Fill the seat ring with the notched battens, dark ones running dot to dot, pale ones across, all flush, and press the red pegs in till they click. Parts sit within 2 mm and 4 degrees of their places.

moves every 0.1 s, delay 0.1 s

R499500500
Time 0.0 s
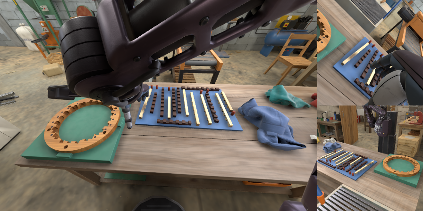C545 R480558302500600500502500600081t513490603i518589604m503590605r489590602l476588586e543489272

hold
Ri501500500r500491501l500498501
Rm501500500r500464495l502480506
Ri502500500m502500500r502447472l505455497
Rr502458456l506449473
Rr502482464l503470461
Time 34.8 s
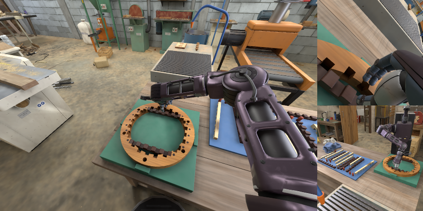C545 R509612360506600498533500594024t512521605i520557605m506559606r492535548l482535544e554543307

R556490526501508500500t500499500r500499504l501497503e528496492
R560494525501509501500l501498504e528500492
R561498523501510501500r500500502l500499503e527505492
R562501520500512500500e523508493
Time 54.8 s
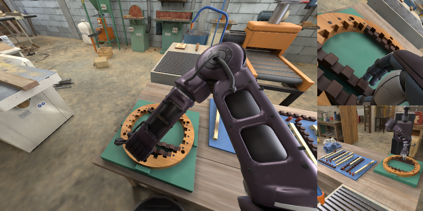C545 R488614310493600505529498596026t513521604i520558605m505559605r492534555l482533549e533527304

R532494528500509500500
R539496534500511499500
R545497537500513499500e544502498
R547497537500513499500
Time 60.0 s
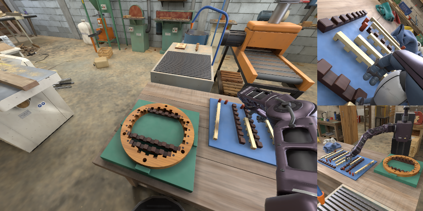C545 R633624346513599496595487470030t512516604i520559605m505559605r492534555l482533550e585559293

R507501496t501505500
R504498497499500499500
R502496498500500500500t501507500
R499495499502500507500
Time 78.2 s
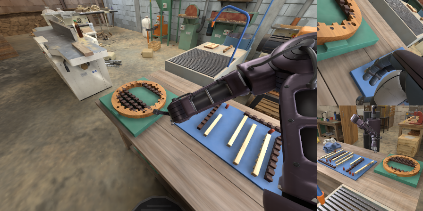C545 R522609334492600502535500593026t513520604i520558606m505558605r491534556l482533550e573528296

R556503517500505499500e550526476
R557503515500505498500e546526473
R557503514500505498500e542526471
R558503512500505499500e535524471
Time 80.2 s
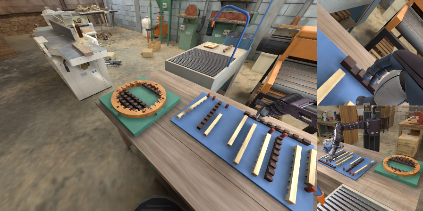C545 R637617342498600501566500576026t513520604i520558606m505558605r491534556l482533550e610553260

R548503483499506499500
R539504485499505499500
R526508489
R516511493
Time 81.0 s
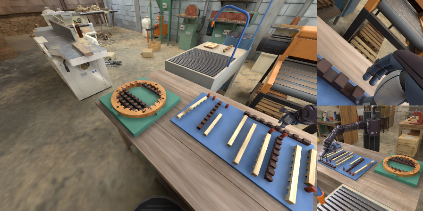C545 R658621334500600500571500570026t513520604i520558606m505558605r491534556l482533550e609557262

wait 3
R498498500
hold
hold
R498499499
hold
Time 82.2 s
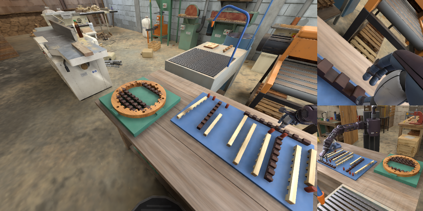C545 R658622334500600500571500570026t513520604i520558606m505558605r491534556l482533550e609558262

R498513498
R499510500
R498507500t500505500i499493499m500496500
R498504500
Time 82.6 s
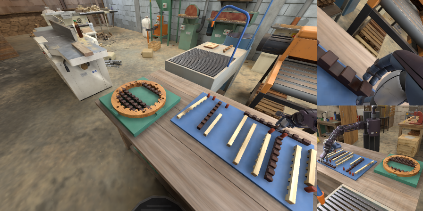C545 R658627334500600500571500570026t513520604i520558606m505558605r491534556l482533550e608560264

R499502499i500494499
R499500499t500499500i500501500m500496501
Ri500501500m500496501
Rm500495500
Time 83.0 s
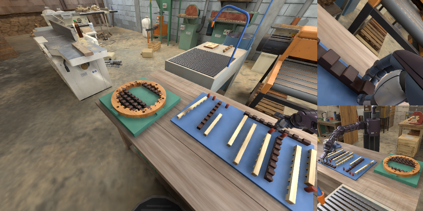C545 R658628334500600500571500570019t513522605i520554605m505553606r491534556l482533550e608560264

Rt500505499i500498500m500499499
Rt501510498i499496499m500499498r500500498l501500498
Rt501512497i499495499m500498498
Rm499495498r500500497
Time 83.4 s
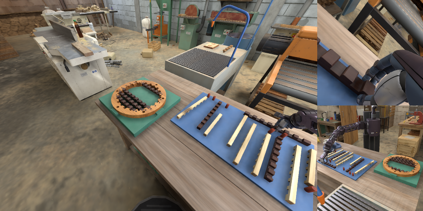C545 R658628334500600500571500570017t513524604i520553605m506553605r491534554l482533549e608560264

Rt501509498l501500498
R499496499i500495498r500500498
R499494499m500495498r500500498l500500498
R498489499e501492498
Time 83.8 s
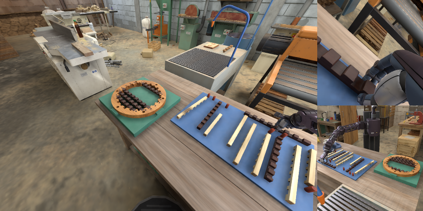C545 R658628334500600500571500570016t513524604i520553605m505553605r492534552l483533547e608560263

R498485499i499496499r500500498l500500498
R498477499
R498471499r500501498l500501498
R499466500
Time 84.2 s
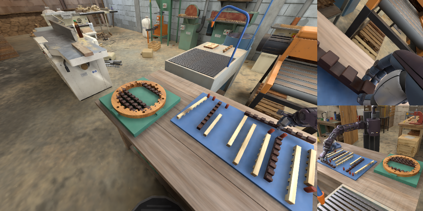C545 R658622334500600500571500570016t513524604i520553605m505552605r492534550l482533545e609556261

R499467499
R498474499t500509498r500501498l500501499
R498483499
R498491500
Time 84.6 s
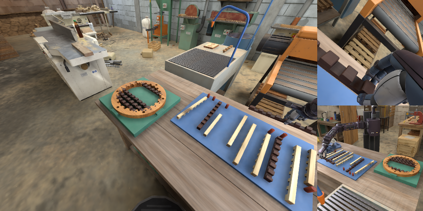C545 R658611334500600500572500570016t513524604i520553605m505552605r492535548l482534543e610553258

hold
hold
hold
B502502498
B506509494
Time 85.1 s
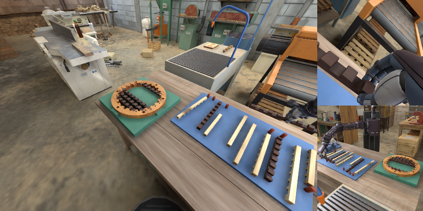C545 R657610334500600500571500570016t513524604i520553605m505552605r492535547l482535543e610553259

B512518488
R497498500500499500500 B519528482
B525537476
R498499500500500500500 B530544471
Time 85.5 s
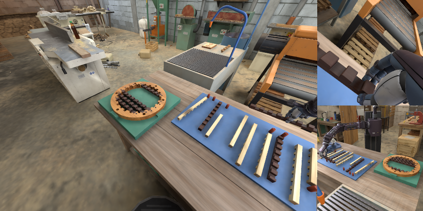C545 R657609334500600500571500571016t513524604i520553605m505552605r492535547l482535543e608553259

B534549467
B537552464
R499500500 B539555462
B539556462
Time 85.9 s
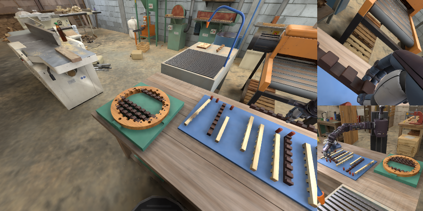C545 R658609334500600500571500570016t513524604i520553605m505552605r492535547l482535543e608553259

B539556463
B537552465
B534547468
B529541472
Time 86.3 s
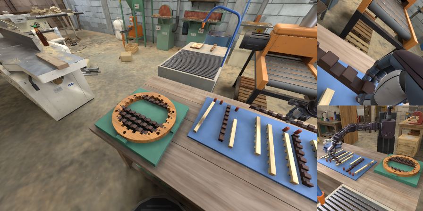C545 R658609334500600500571500570016t513524604i520553605m505552605r492535547l482535543e609553259

B523534477
B517525483
B510516489
hold
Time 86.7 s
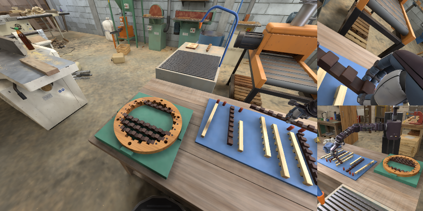C545 R658609334500600500571500570016t513524604i520553605m505552605r492535547l482535543e611553258

hold
hold
hold
hold
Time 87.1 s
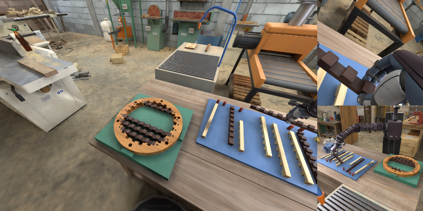C545 R658610334500600500571500570016t513524604i520553605m505552605r492535547l482535543e610553259

Rt499509497m500496499r500501500
hold
hold
R491496501
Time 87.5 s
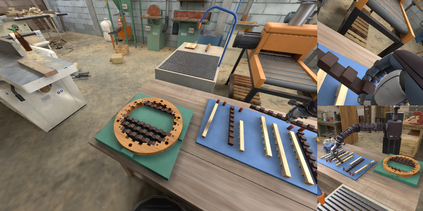C545 R658610334500600500571500570016t511524604i520553605m505553605r492536547l482535543e610553258

R482494504500499500500
R471495507501498500500
R463497508501498501500
R454499510500497501500
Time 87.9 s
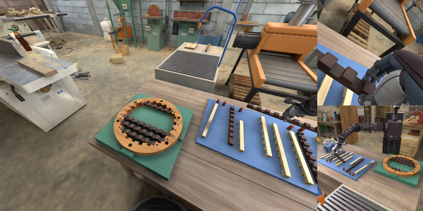C545 R650608336500600500570500571016t511524604i520553605m505553605r492536547l482535543e611552256

R446499512500497501500t502509498m500495498
R442499512501496501500
R442499511501496501500e498496505
R442499509500496501500e497494507
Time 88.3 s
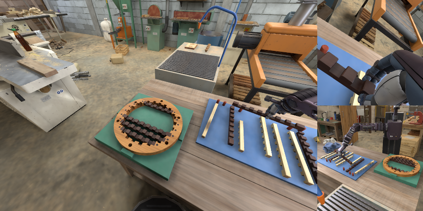C545 R630608341499600501567500574016t512524604i520553605m506553605r492536547l482535543e611551256

R442499509500496501500e496495511
R442499508500497501500e495496512
R442500507501497502500e493496517
R441500506501497502500e492495518
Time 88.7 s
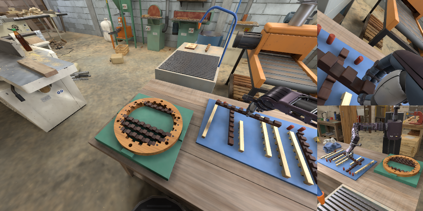C545 R607608344498600501563500577016t512524604i520553605m506553605r492536547l482535543e609550261

R442499505500496501500e490495521
R441499504500496501500e488494523
R441500503500496501500e486496525
R441500502501497501500e484495526
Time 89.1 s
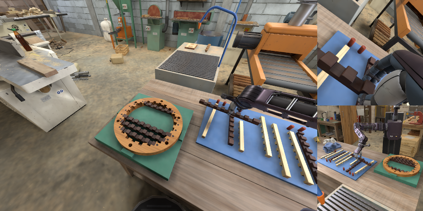C545 R585608346497600502560500580016t512524604i520553605m506553605r492536547l482535543e605547270

R442500501500497501500e482495527
R441499500500496501500e479494528
R441499499500496502500e477495528
R441499499501496502500e473492529
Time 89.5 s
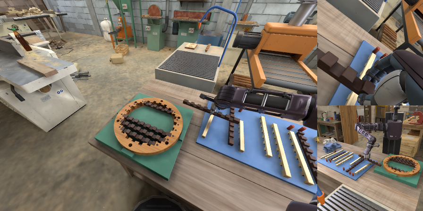C545 R562608347495600502556501583016t512524604i520553605m506553605r492536547l482535543e597545281

R441500498501497501500e467487531
R442501497500497501500e461483531
R442500496500497501500e460483528
R441500495500496501500e456483526
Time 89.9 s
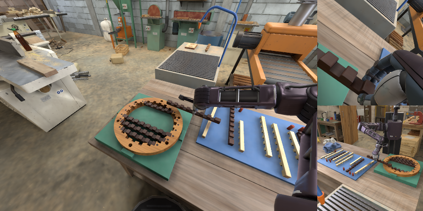C545 R539609347494600502552501585016t512524604i520553605m506553605r492536547l482535543e582539294

R442500494501496501500e453487524
R442501494500497501500e450485521
R442501493500497501500e448488518
R441502492500497501500e445487514
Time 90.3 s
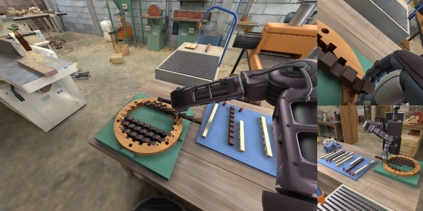C545 R517610345493600502548501588016t512524604i520553605m506553605r492536547l482535543e563534302

R444504491501497501500e448494511
R451505492501497501500e456502509
R459505493500497501500e466505506
R469506494
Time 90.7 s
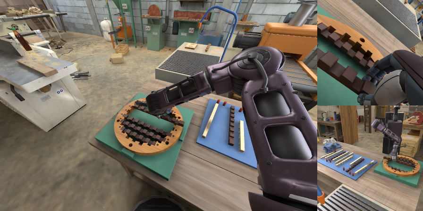C545 R497611342492600503545501589016t512524604i520553605m506553605r492536547l482535543e545533306

R478506496500499501500
R488504497
hold
hold
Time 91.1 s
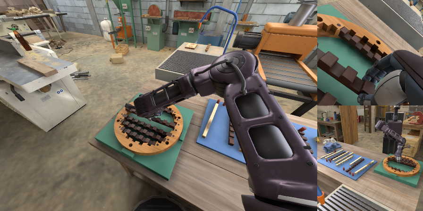C545 R489613341491600502544502590016t512524604i520553605m506553605r492536547l482535543e540535307

hold
hold
R500500499
R501500499
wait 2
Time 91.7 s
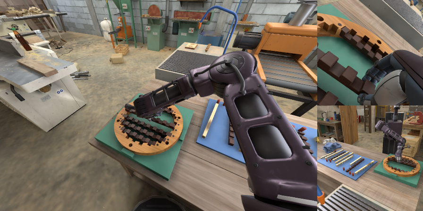C545 R490614341491600502544502590016t512524604i520553605m506553605r492536547l482535543e541535307

hold
R499501499502501499500
R498503498503502498500
R498504498502502498500
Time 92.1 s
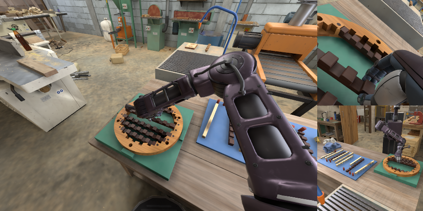C545 R489614341492600504545500589016t512524604i520553605m506553605r492536547l482535543e539536307

R499502499
R500502499
R500502499
R499503499
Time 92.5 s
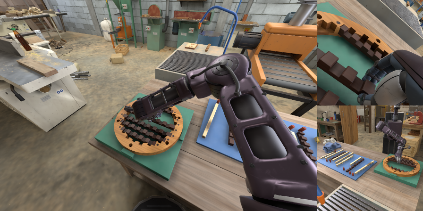C545 R490616341493600505546499589016t512524604i520553605m506553605r492536547l482535543e539536307

R499503499
hold
hold
Rt502509498m499494497
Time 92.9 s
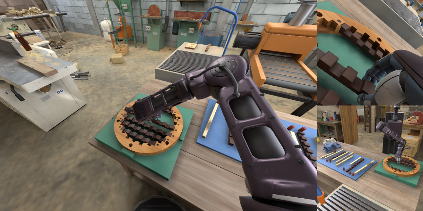C545 R489617341493600505546499589016t512524604i520553605m506553605r492536547l482535543e538537307

hold
hold
R499502499
R499505499
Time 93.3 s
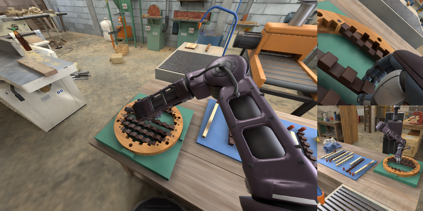C545 R489617341493600505546499589016t513524604i520552605m505552605r492536547l482535543e538537307

R499507499t501509498i500496499m500496498
R500506499
R500506499
R500506499t501507498i500497499m500496499
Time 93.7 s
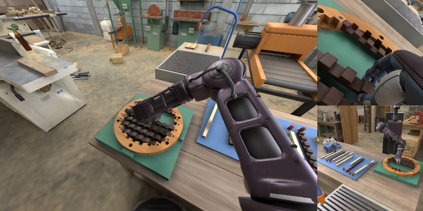C545 R489620341493600505545499589016t513524604i520553605m505553604r492536547l482535543e538539308

R499504499t500502500i500499500m500499500
Rt500499500i500501500m500501500
Rt500497500i500503500m500503500
Rt500497500
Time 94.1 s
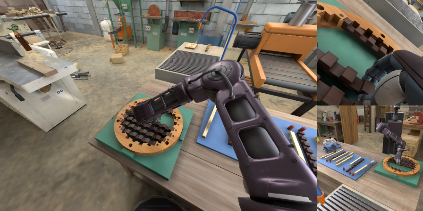C545 R489621341493600505546499589019t512523604i520554605m505554605r492536547l482535543e538540308

hold
hold
Rt500496500
Rt500495500
hold
Rt500494501
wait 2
R500491498t500493500i500501500m500501500
R504483498500498500500
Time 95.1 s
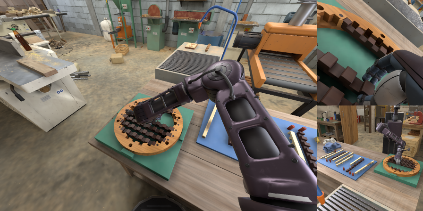C545 R490620341493600505546499589021t513522604i520556605m505556605r492536547l482535543e538540308

R518479499500492499500t500493500e524479494
R534481499500486499500t500499500i500501500m500501500r500499501l500500501e541478491
R550485499500480499500t500503500i499502500m500501500r500499504l501498502e560480485
R559488499500476499500t500504500m500501500r500499503l500499504e581495478
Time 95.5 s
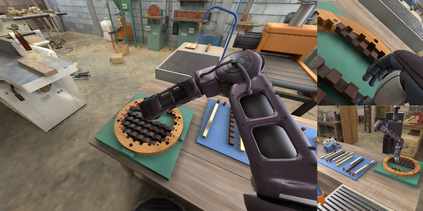C545 R499613341493600504534499594029t513516604i520557605m505557605r492535548l482534543e553532305

R564493499499473499500t500503500m500501500r500499505l500499503e592517470
R565497499500473498500t500502500r500499504e590525461
R565500499500473498500r500499504l500500503e581527452
R565502498500473498500r500500502e567525448
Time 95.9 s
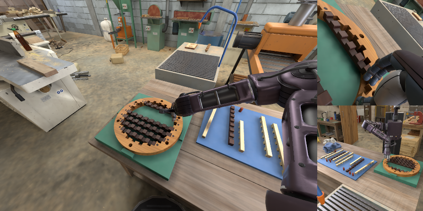C545 R523611340494600501499499600026t513520604i520559605m505558605r492534554l482533547e586539290

R565504499500473498500e555523447
R564506499500473498500l501500501e543522450
R561506499501474498500e530517459
R559506499501475498500e521514467
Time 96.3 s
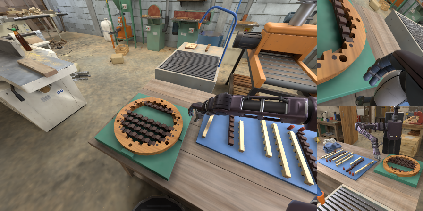C545 R548613340495600498463500593026t513520604i520559605m505558605r492534555l482533549e604548271

R557506500501475498500l500500501e516519473
R557507500501475498500e511522480
R559507498501474498500
R561507498501473499500
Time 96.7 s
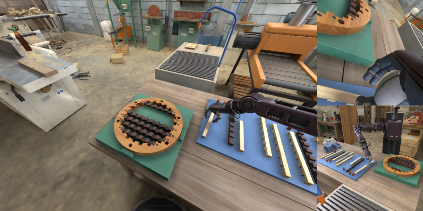C545 R572616340498600499436500576026t513520604i520559605m505558605r492534555l482533550e609555263

R557506499501474499500
R550506499501477499500
R537508500502482499500
R525511499501488499500
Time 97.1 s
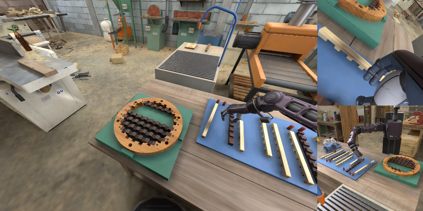C545 R593618339499600499414499552026t513520604i520559605m505558605r492534555l482533550e607559267

R513511499501494499500
hold
hold
hold
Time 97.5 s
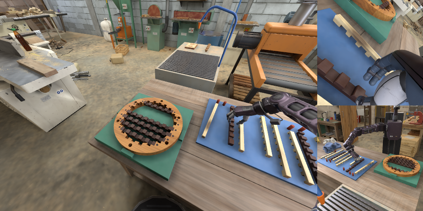C545 R598622339499600501411499545026t513520604i520559605m505558605r492534555l482533550e605561269

hold
hold
R501505500499500499500
R501510500
R500513500
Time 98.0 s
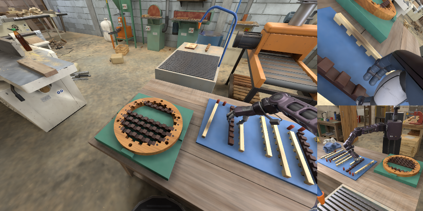C545 R599624339500600500411500545026t513520604i520559605m505558605r492534555l482533550e605562270

R500513500
R500511499
R499507499t500504500i500495500m500495500
R499504499
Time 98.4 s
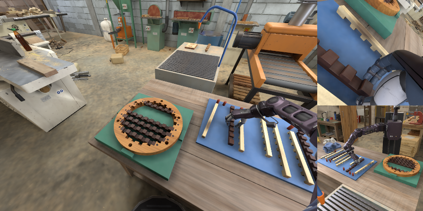C545 R599628339500600500411500545024t513521604i520557605m505557605r492534555l482533550e604564271

Rt500504500i500495500m500495500
Rt500504500i500495500m500495500
Rt500499500i500495500m500501500
Rt500504499i500499499m500499499
